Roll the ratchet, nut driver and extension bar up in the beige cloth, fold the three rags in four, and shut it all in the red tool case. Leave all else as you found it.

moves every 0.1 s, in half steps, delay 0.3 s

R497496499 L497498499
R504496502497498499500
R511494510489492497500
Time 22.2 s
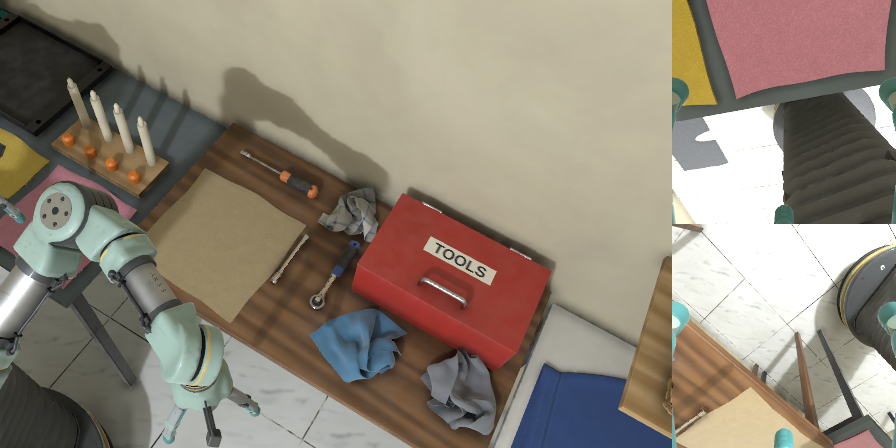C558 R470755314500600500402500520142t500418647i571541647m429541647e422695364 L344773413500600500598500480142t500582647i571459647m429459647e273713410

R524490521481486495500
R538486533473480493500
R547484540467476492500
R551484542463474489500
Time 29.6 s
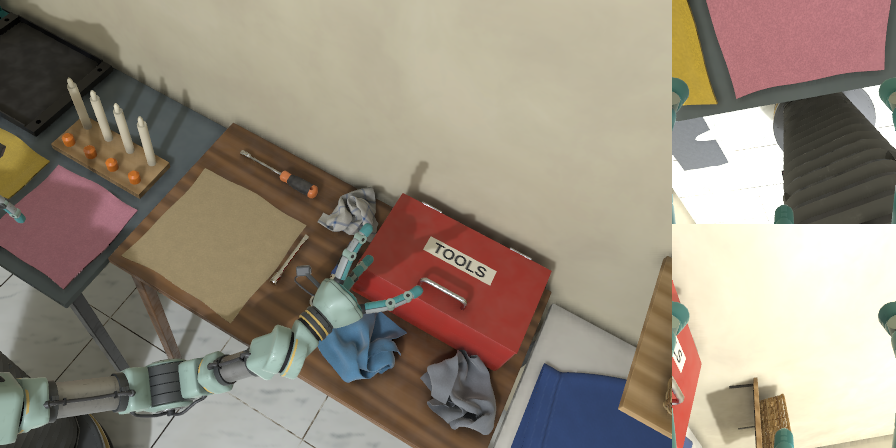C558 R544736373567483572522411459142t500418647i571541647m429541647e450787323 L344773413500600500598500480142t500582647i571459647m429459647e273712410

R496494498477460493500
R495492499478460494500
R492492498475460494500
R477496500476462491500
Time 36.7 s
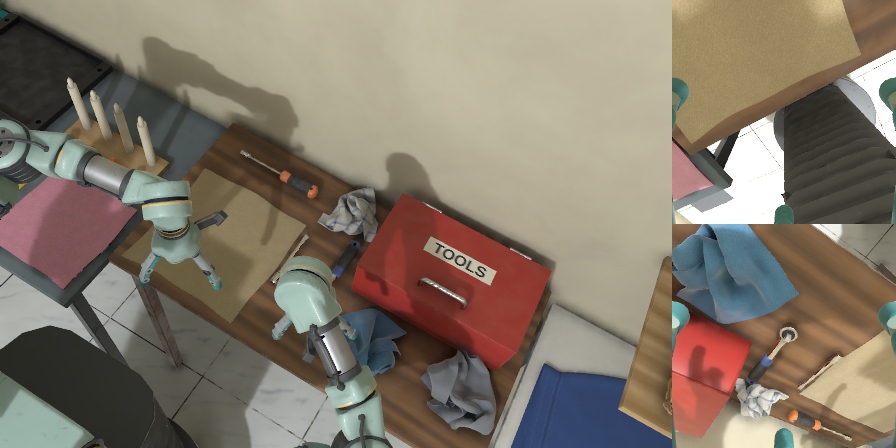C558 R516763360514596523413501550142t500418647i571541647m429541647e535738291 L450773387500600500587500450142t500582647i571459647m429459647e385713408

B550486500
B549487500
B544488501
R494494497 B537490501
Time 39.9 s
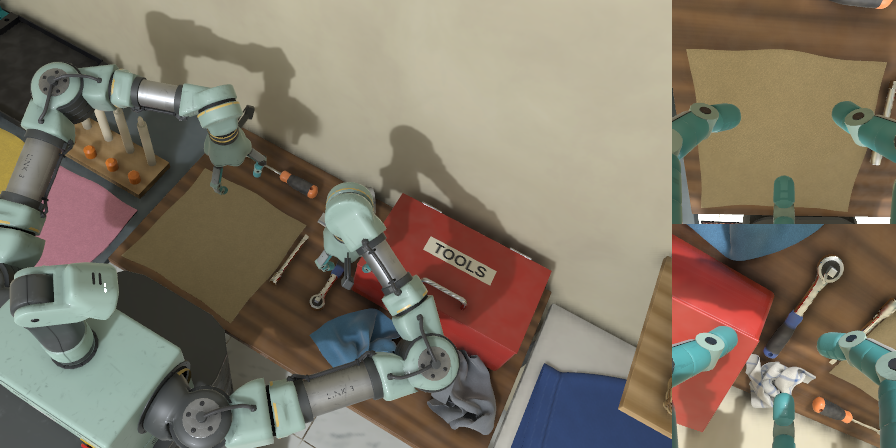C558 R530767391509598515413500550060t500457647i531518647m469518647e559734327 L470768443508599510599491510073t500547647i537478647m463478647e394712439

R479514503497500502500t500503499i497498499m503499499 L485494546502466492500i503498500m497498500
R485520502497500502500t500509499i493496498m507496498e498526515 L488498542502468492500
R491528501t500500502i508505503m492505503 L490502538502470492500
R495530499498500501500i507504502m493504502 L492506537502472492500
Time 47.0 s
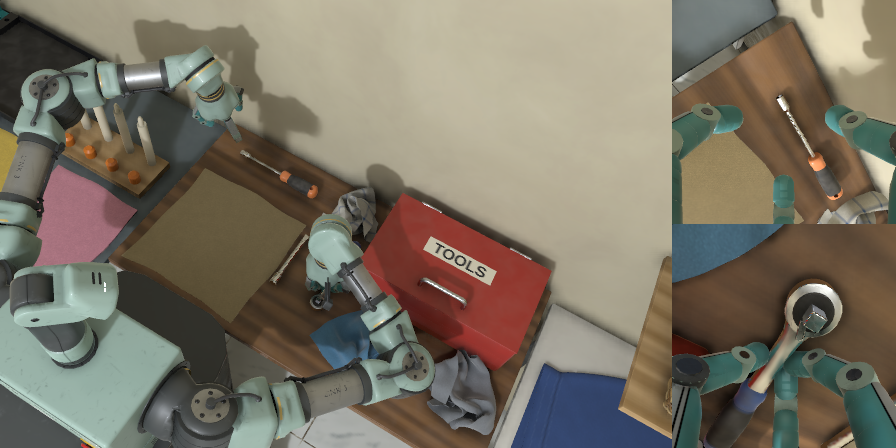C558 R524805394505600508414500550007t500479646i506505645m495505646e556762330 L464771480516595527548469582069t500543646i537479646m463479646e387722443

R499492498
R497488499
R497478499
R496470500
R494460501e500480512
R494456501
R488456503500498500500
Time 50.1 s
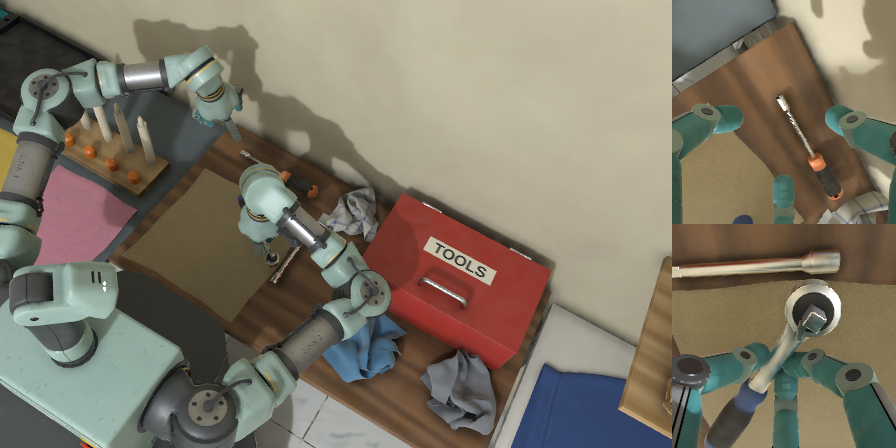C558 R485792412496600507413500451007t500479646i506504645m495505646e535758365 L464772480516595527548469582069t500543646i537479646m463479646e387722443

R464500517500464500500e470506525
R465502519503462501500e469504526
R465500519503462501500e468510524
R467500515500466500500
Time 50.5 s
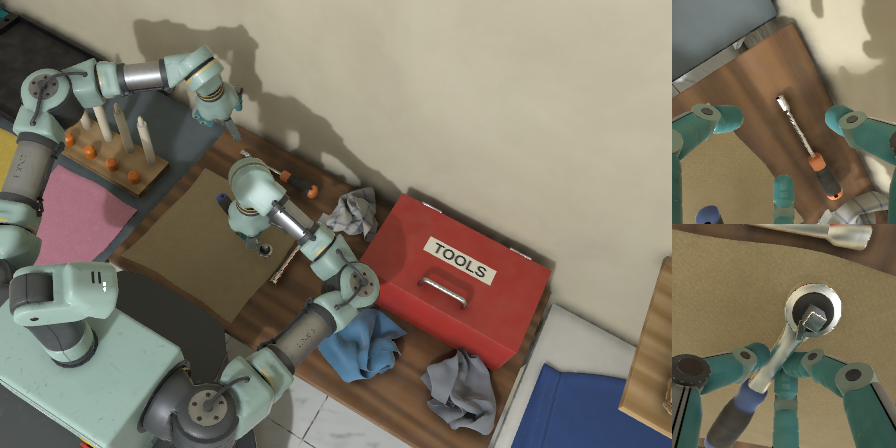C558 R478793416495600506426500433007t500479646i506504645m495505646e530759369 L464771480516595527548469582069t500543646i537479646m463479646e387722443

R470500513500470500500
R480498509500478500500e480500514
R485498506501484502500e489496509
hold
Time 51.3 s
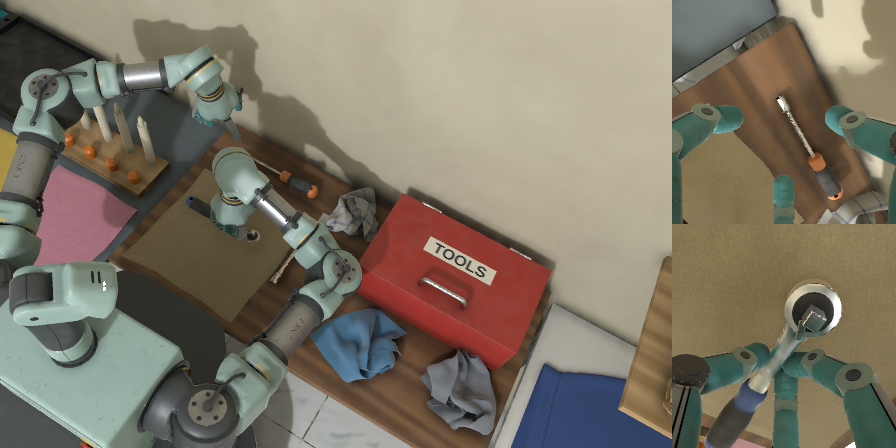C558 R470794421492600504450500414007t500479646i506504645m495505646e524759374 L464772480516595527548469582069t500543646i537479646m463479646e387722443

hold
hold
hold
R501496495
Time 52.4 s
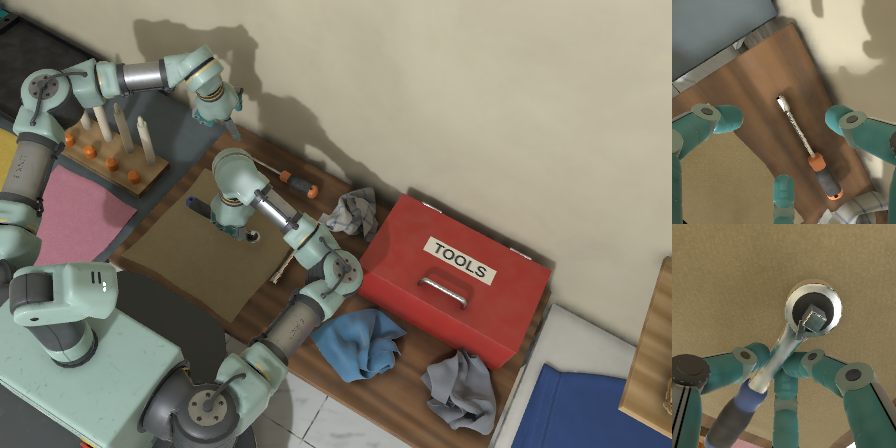C558 R470794420493600505450501414007t500479646i506504645m495505646e524759374 L464771480516595527548469582069t500543646i537479646m463479646e387722443

R499526498
R499530498
R501532497
R501528497
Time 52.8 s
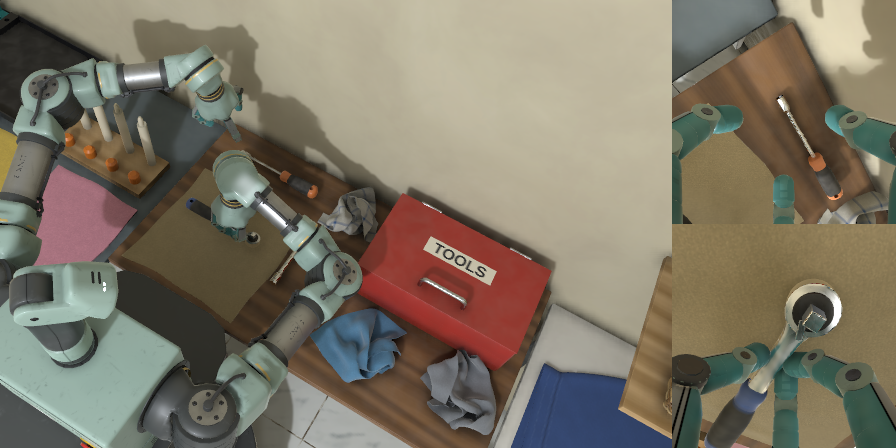C558 R470797420493600505449500414007t500479646i506504645m495505646e524762374 L464771480516595527548469582069t500543646i537479646m463479646e387722443

R501520497
R501510497
R501504497
hold
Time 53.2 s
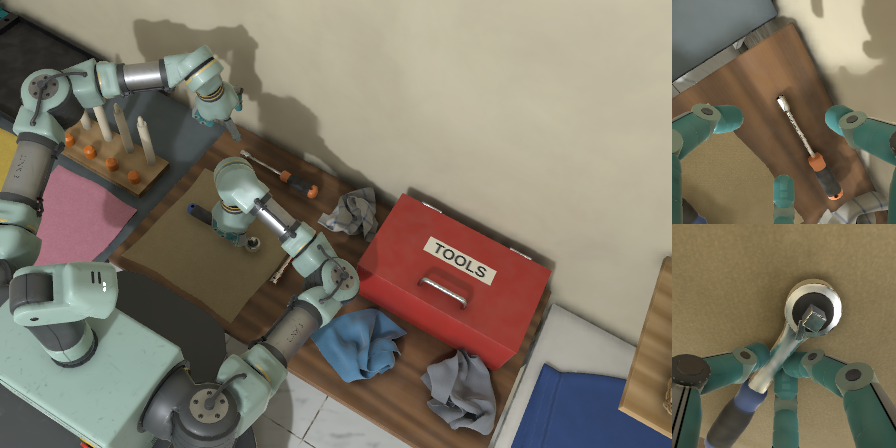C558 R470803420493600505450500414007t500479646i506504645m495505646e523767372 L464772480516595527548469582069t500543646i537479646m463479646e387722443

hold
hold
R499496498t500515493i484490489m516489488
Rt500505498i494496497m506496497
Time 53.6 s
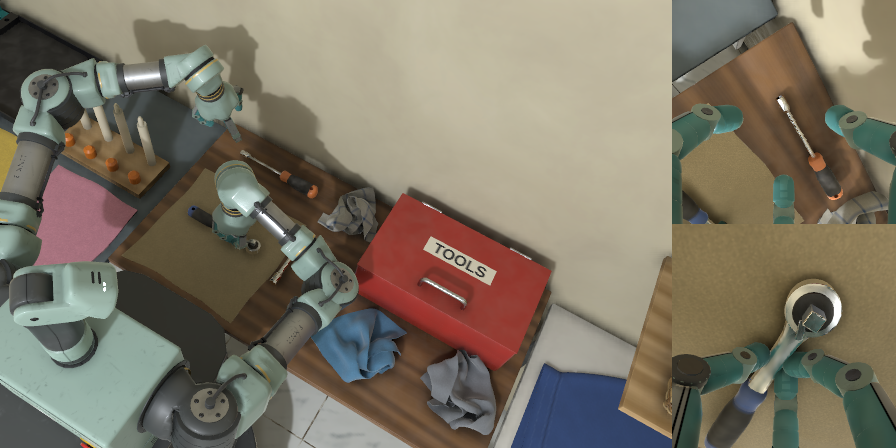C558 R470804420493600505450500414007t500479646i506504645m495505646e523768372 L464771480516595527548469582069t500543646i537479646m463479646e387722443

Rt500499500i501500500m499500500
Rt500498500i502501500m498501500
Rt500498499i503501499m497501499
Rt500497499i503502499m497502499
Rt500492500i512506501m487507500
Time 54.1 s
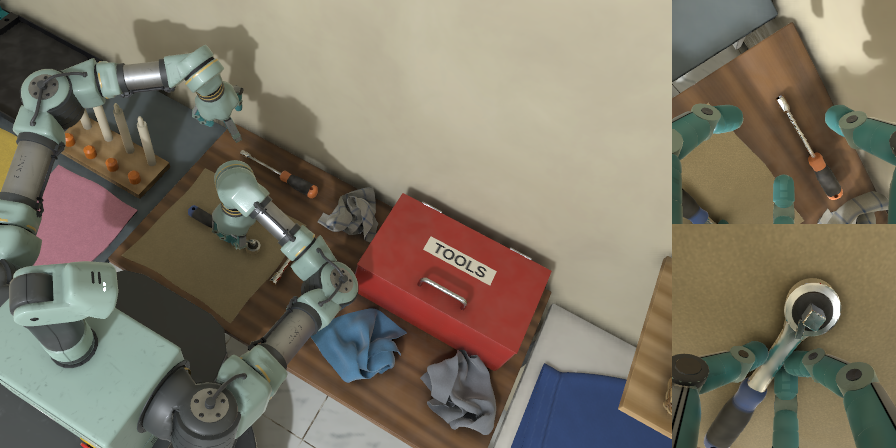C558 R470804420493600505450500414012t500477647i508505646m494506647e523768372 L463771480516595527548469582069t500543646i537479646m463479646e387722443

Rt500495501i512506502m487507501
Rt500499500m489505501
Rt500504500
Rt500505500i502501500
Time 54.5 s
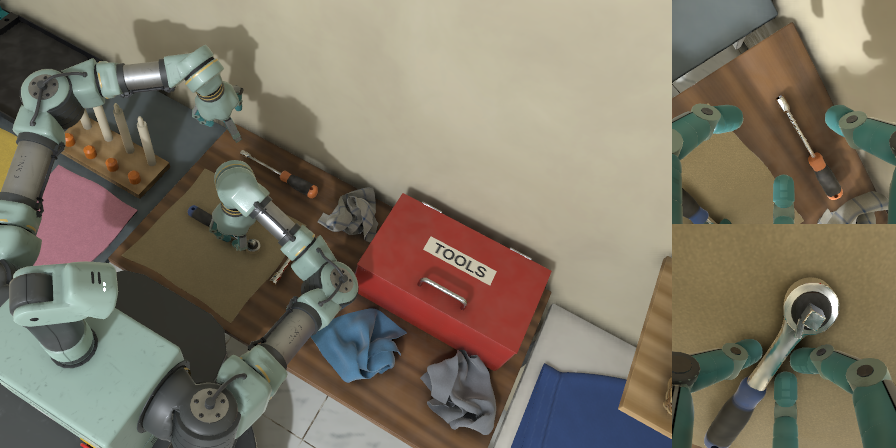C558 R470804420493600505450500414030t500470647i517510646m484511646e523768372 L463771480516595527548469582069t500543646i537479646m463479646e387722443

hold
hold
hold
R501492497
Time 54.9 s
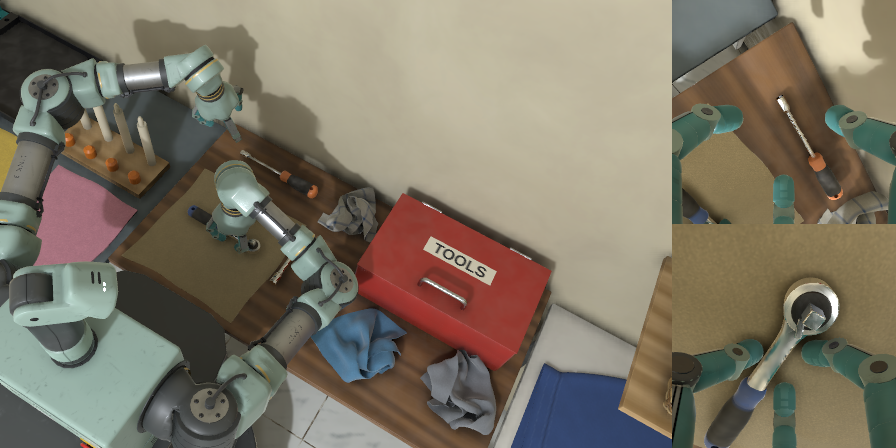C558 R470804420493600505450500414033t500475647i521512646m479513647e523768372 L463772480516595527548469582069t500543646i537479646m463479646e387722443

R501484497
R501470497e500484504
R501458497
R501448497500502500500
R504446495500506500500
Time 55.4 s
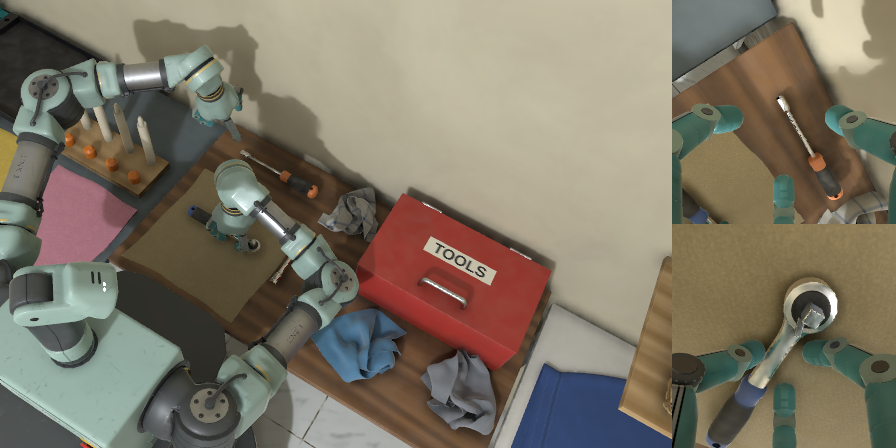C558 R470802420493600505449500414033t500475647i521512646m479513647e523767373 L464771480516595527548469582069t500543646i537479646m463479646e387722443

R509454492498514501500
R514466492498520501500
R520480491497528499500
R525490487497534499500
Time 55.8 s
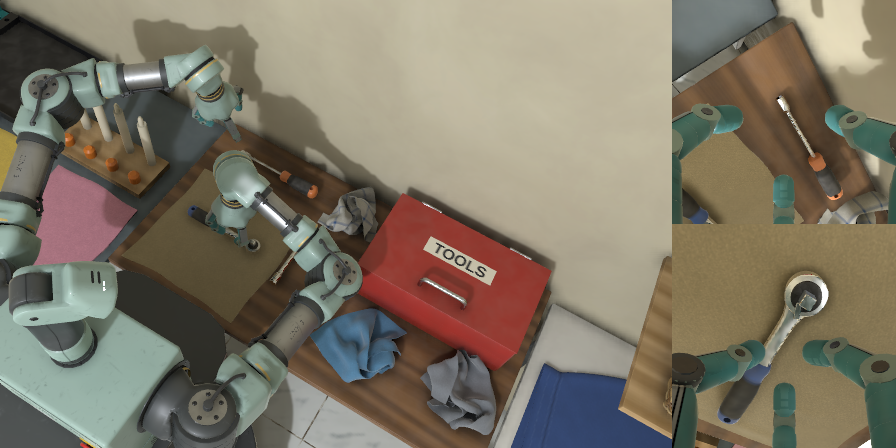C558 R471794420493600505447500415033t500475647i521512646m479513647e525759374 L463772480516595527548469582069t500543646i537479646m463479646e387722443

R529496485497540499500
R529498485497540499500e521490485
R529498485497542499500e522496482
R527500486497540499500e520494483
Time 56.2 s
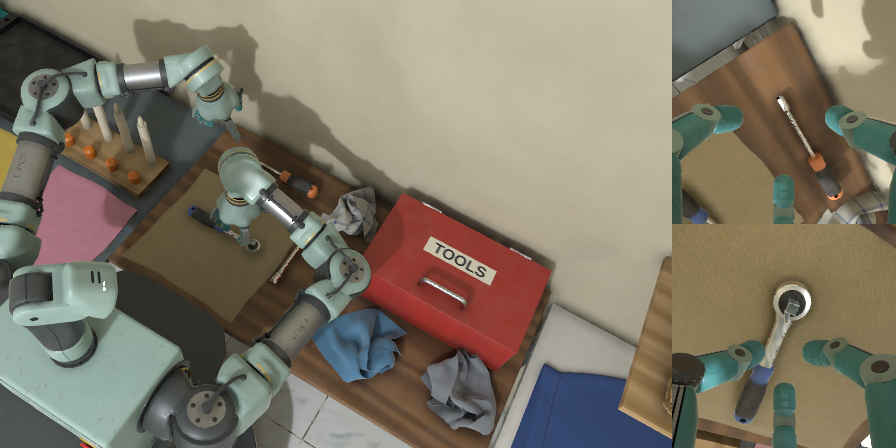C558 R475792418494600505432499427033t500475647i521512646m479513647e529754372 L463772480516595527548469582069t500543646i537479646m463479646e387722443

R528498488499540498500e520490483
R528500488499540498500
R529500485497540499500
R529500485497542499500
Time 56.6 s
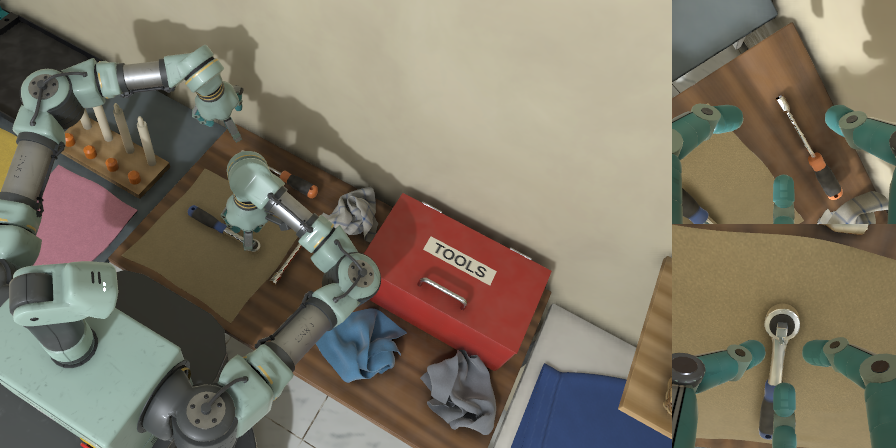C558 R480792416496600504416499446033t500475647i521512646m479513647e533752369 L464771480516595527548469582069t500543646i537479646m463479646e387722443

R529500485497540499500
R530498487497540499500
R528498488497540499500
R527500486497540499500
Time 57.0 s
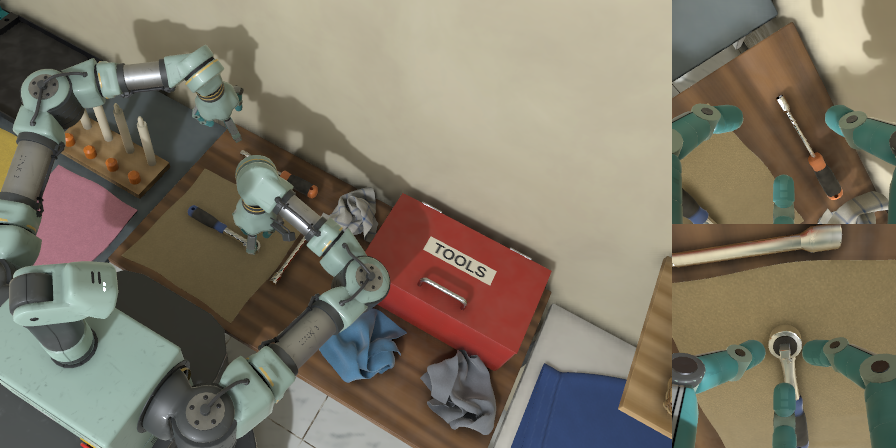C558 R485793414497600504405499468033t500475647i521512646m479513647e536749365 L464772480516595527548469582069t500543646i537479646m463479646e387722443

R527500486497540499500
R529500485499540498500e518498480
R530498487498542501500
R529500485497540499500
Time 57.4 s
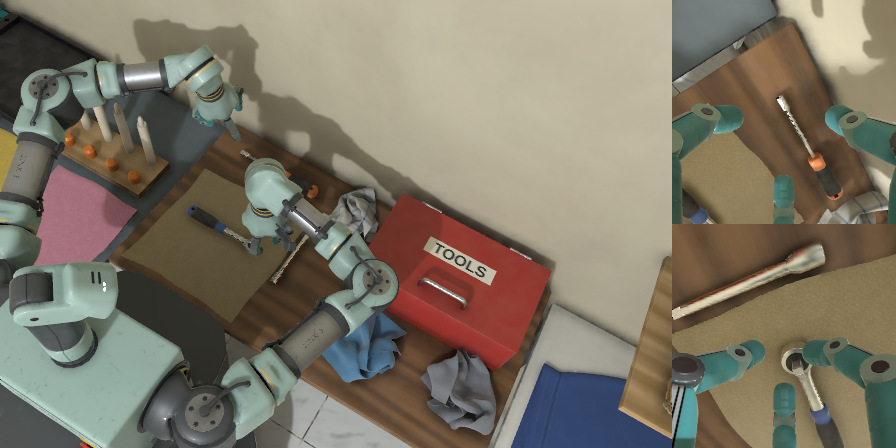C558 R490793412498600503400499492033t500475647i521512646m479513647e540746362 L464771480516595527548469582069t500543646i537479646m463479646e387722443

R528498488497540499500
R527500486497540499500
R528498488499540498500
R529500485497540499500
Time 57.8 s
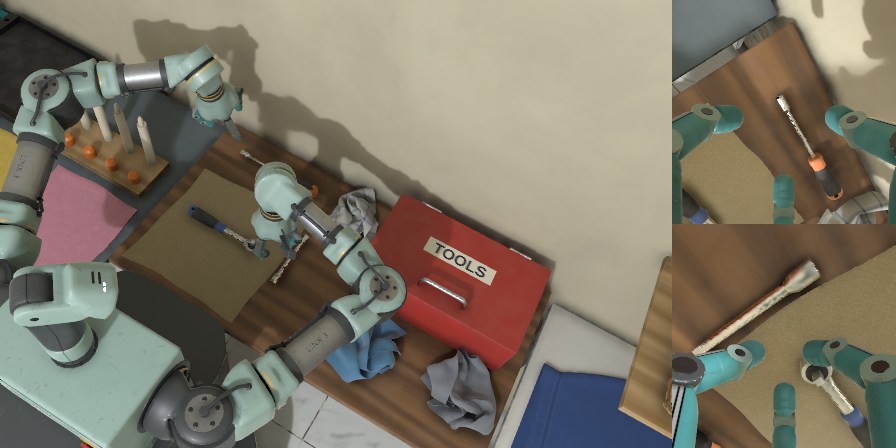C558 R495793410499600502401499516033t500475647i521512646m479513647e543744359 L464771480516595527548469582069t500543646i537479646m463479646e387722443

R525498487497536499500
R522498489498532501500
R517498493500524500500
R510498494500518500500
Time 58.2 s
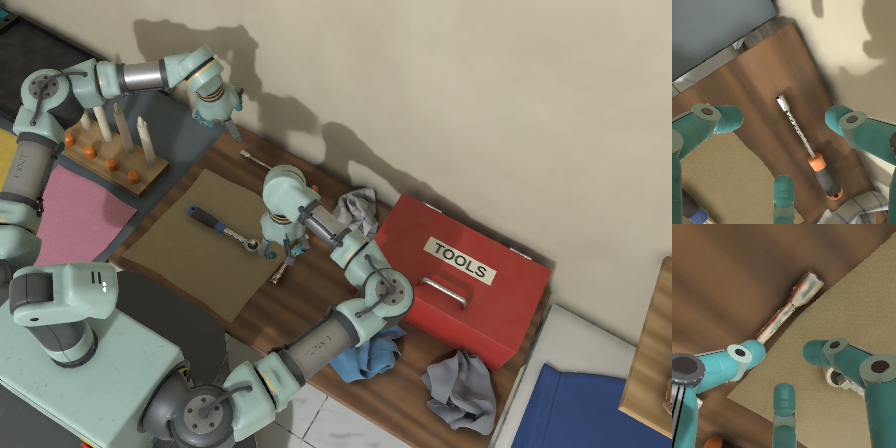C558 R500794408500600501408500539033t500475647i521512646m479513647e545741355 L464771480516595527548469582069t500543646i537479646m463479646e387722443

hold
hold
hold
R499502498
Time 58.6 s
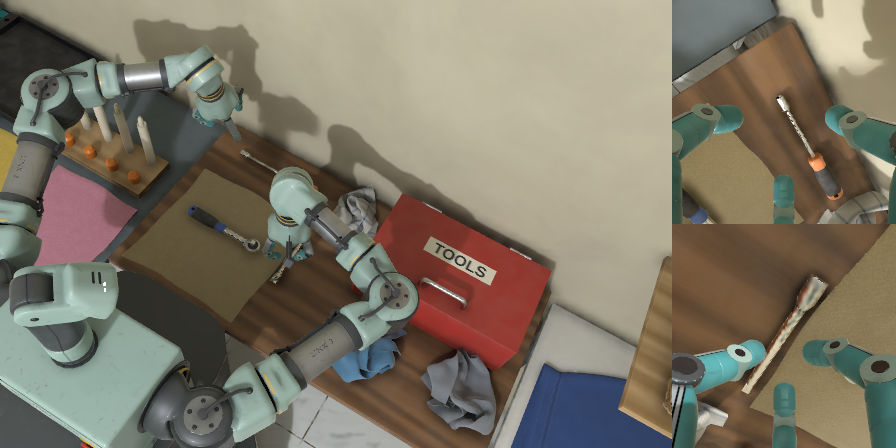C558 R502794408500600500414500550033t500475647i521512646m479513647e547740353 L464771480516595527548469582069t500543646i537479646m463479646e387722443

R499508498
R499516498
R496524498
R496532498
R495538499
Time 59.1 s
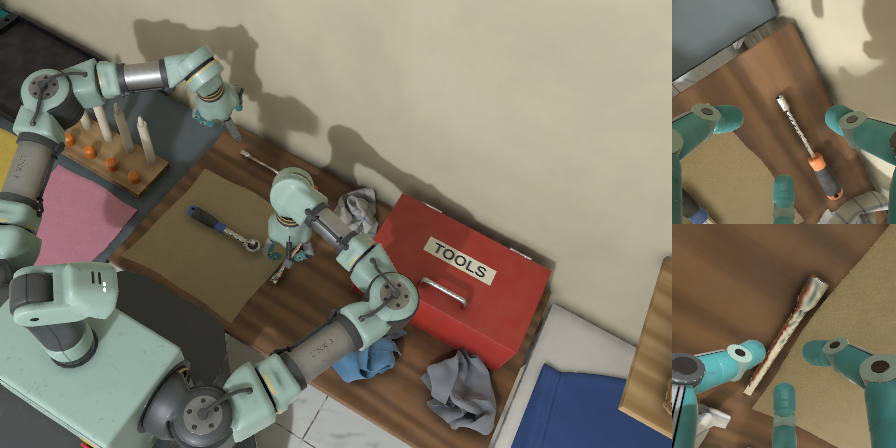C558 R502795408500600500414500550033t500475647i521512646m479513647e547741353 L464771480516595527548469582069t500543646i537479646m463479646e387722443

R497536499
R497532499e497534502
R499524498e497528502
R497516499e497524502
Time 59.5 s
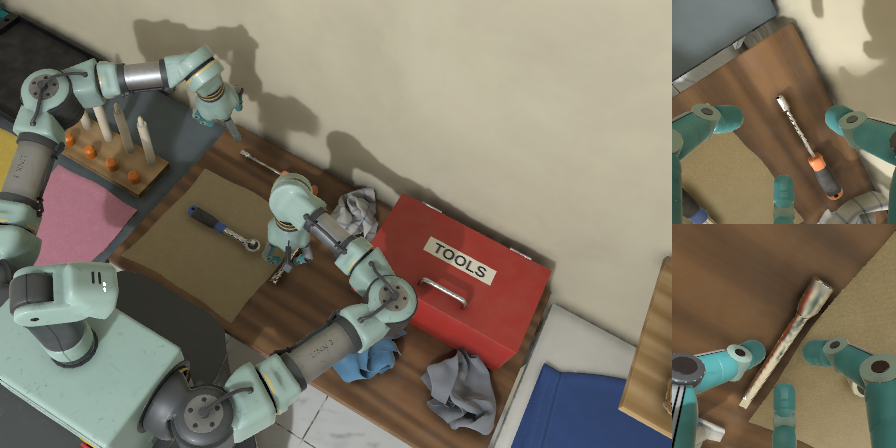C558 R502801408500600500414500550033t500475647i521512646m479513647e547746354 L464771480516595527548469582069t500543646i537479646m463479646e387722443

Re496512505
hold
hold
hold
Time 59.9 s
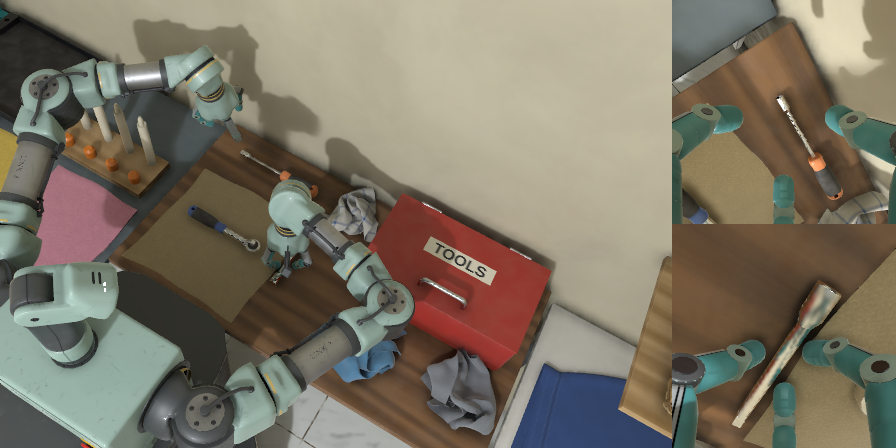C558 R502805408500600500414500550033t500475647i521512646m479513647e546749354 L464771480516595527548469582069t500543646i537479646m463479646e387722443

hold
Rt500505500i497498500m503498500
Ri496498500m504497500
Rt500506500i496498500m504497500
Rt500506500i496498500m504497500
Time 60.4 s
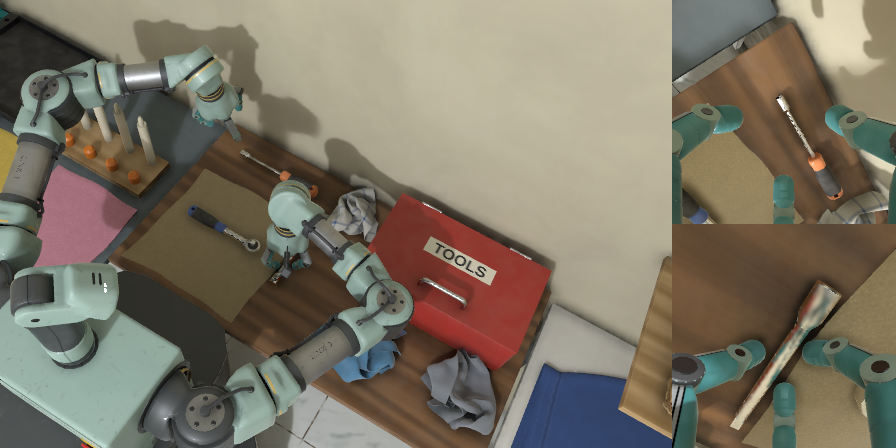C558 R501805408500600500414500550033t500475647i521512646m479513647e546749354 L464771480516595527548469582069t500543646i537479646m463479646e387722443

Rt500506500i496498500m504497500
Rt500506500i496498500m505498500
Rt500501500i496497500m505497500
Ri496497500m505497500
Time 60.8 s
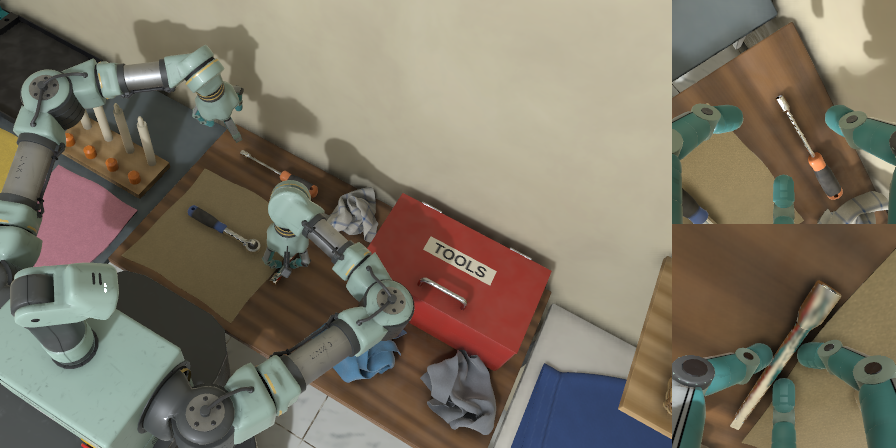C558 R501805408500600500414500550021t500483647i517510647m483509647e546749354 L464771480516595527548469582069t500543646i537479646m463479646e387722443

Rt500500499i495496500m505496500
R501500497i495496499m506496499
Ri495496499m501498499
Ri494496499m500499499
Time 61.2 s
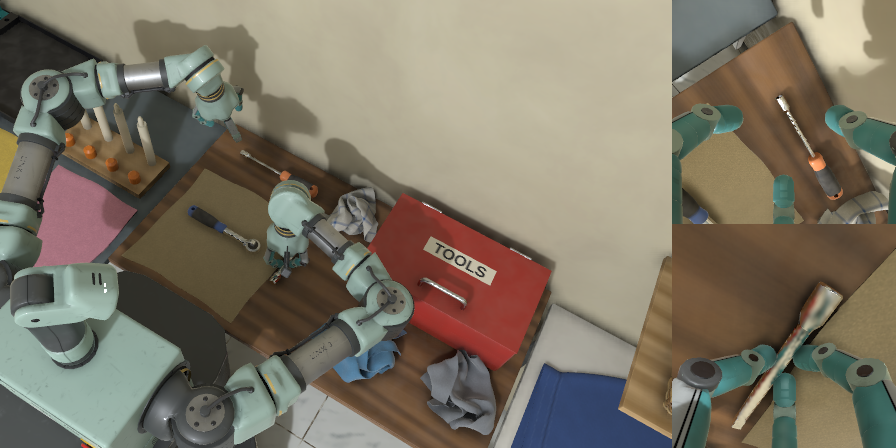C558 R501805408500600500414500550015t500484648i513508647m488508647e546749354 L464771480516595527548469582069t500543646i537479646m463479646e387722443

hold
R499498498i495496499
Ri495495499
R499498498i494495499
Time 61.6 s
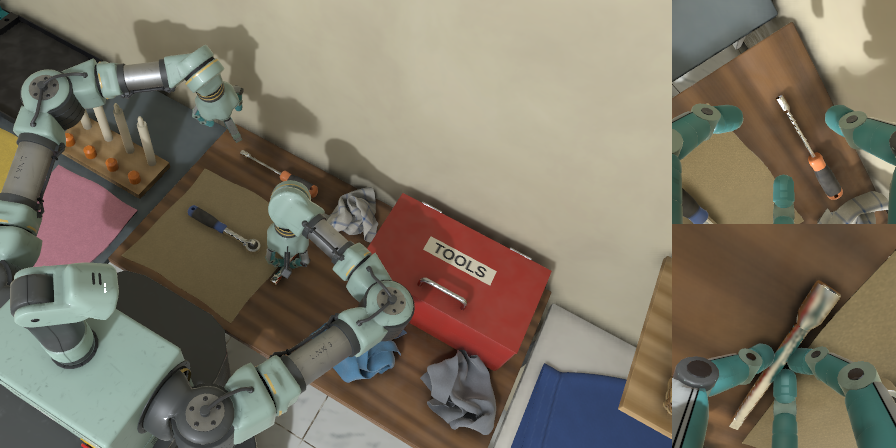C558 R502805408500600500414500550011t500483648i508506648m490507647e546750354 L464771480516595527548469582069t500543646i537479646m463479646e387722443

Ri494494499
Rt500506498i495495496m504497498
Rt500511495i489491491m511494494
Rt500516493i483488487m516491490
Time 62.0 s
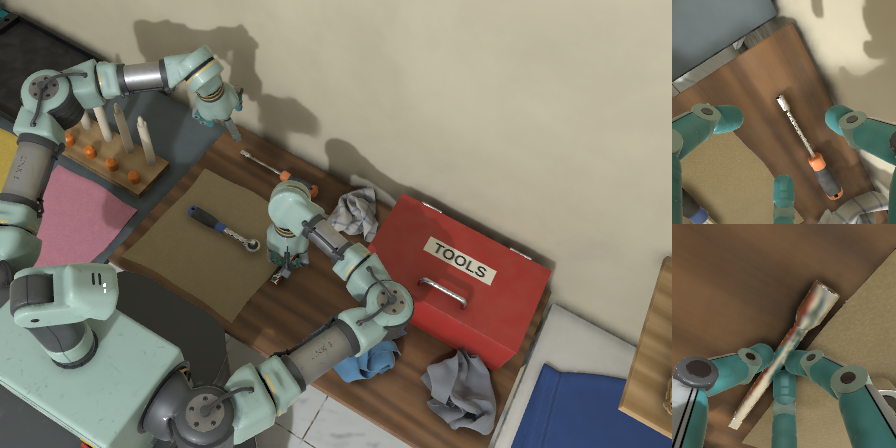C558 R501805408500600500414500550009t500482648i506505649m490506647e546749354 L464771480516595527548469582069t500543646i537479646m463479646e387722443

Rt500517492i483487487m516490490
hold
hold
R499494498
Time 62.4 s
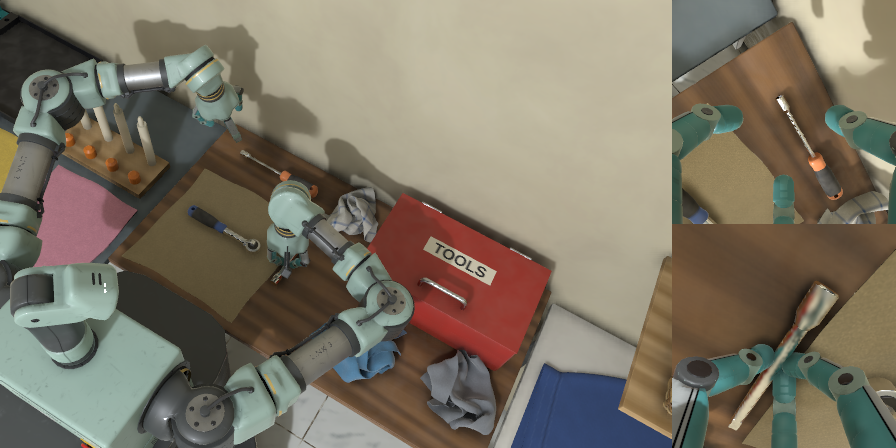C558 R502805408500600500414500550005t500484647i504505647m493505645e546749354 L464771480516595527548469582069t500543646i537479646m463479646e387722443

R499490498
R499480498
R499472498
R499462498
R499458498
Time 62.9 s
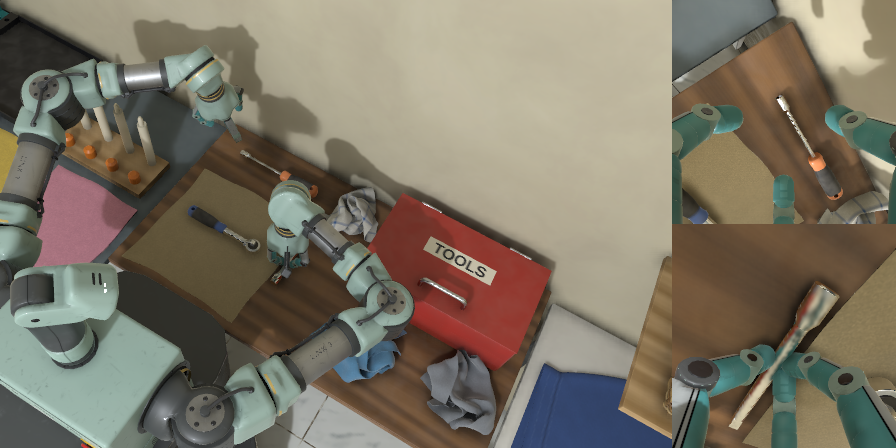C558 R502805408500600500414500550004t500484647i504505647m493504645e546749354 L464772480516595527548469582069t500543646i537479646m463479646e387722443

R497456499
R496458500499496498500
R490464503499490498500
R486472508500484500500
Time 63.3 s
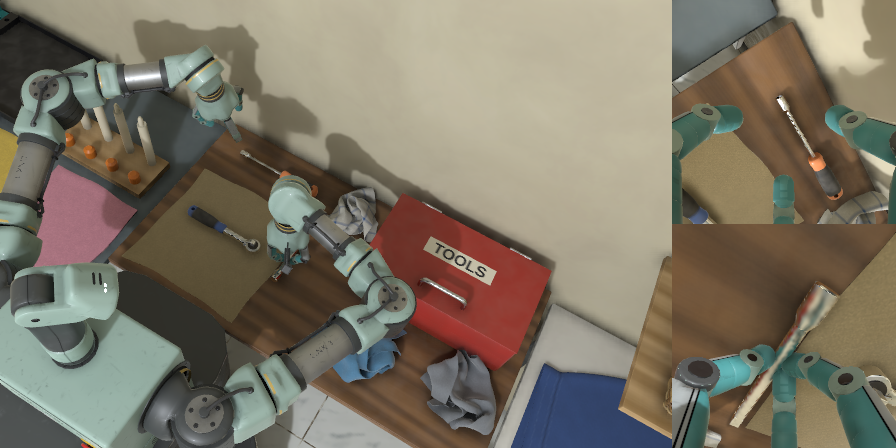C558 R502799408500600500414500550004t500484647i504505647m493504645e547743354 L464771480516595527548469582069t500543646i537479646m463479646e387722443

R480480514500476500500
R475488517500470500500
R472494519500464500500e477518532
R470496520500462500500i483488487e474524531
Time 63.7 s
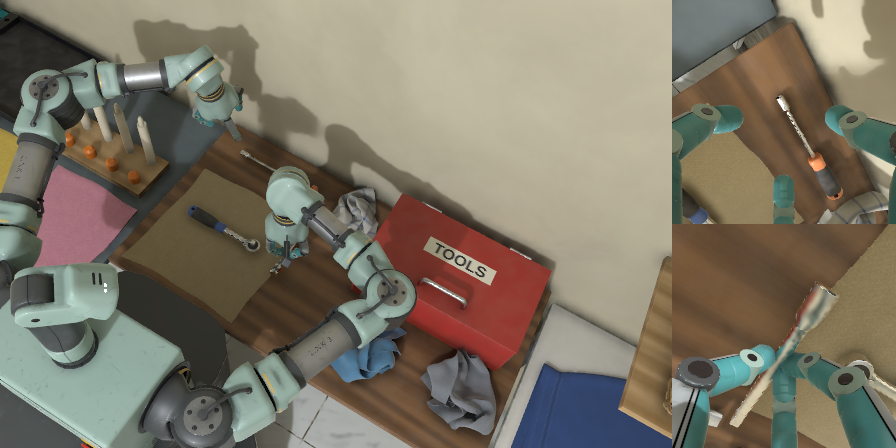C558 R500793409500600500411500545004t500484647i504505647m493504645e545740356 L464771480516595527548469582069t500543646i537479646m463479646e387722443

R468496521500460500500
R468498521500460500500
R468496521500462500500
R470496520500462500500
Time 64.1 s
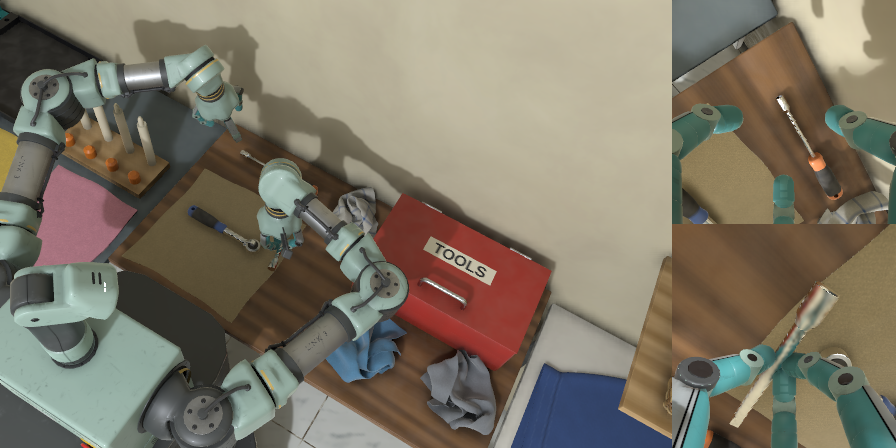C558 R495793412500600500403500525004t500484647i504505647m493504645e541742361 L464771480516595527548469582069t500543646i537479646m463479646e387722443

R470496520500462500500t500514493
R470498520500460500500
R468498521500460500500t500499502i500501500m501502502
R470498520502460499500t500501502m503501502
